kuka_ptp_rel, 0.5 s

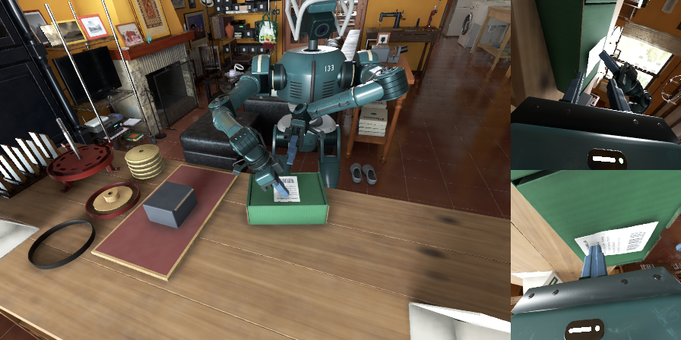R joints 83 22 -73 53 -76 84 -66, 605 -96 946, -4 51 -86, -100 -8 0, 0. L joints 102 2 -114 118 -158 90 33, 458 -80 978, 92 -22 -34, 35 0 94, 44. Torso joints 349. Base. Camera 1176 -79 1450, -80 -14 -59, -13 99 -6

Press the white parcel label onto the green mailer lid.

R: PTP_REL {A1 -2.18, A2 6.94, A3 0.04, A4 14.40, A5 -0.43, A6 -2.52, A7 6.80}
R: GRIP(0.5)
L: PTP_REL {A1 9.09, A2 0.40, A3 6.19, A4 8.79, A5 10.68, A6 4.97, A7 1.85}
L: GRIP(50.0)
SET_torso({t1 -1.0})
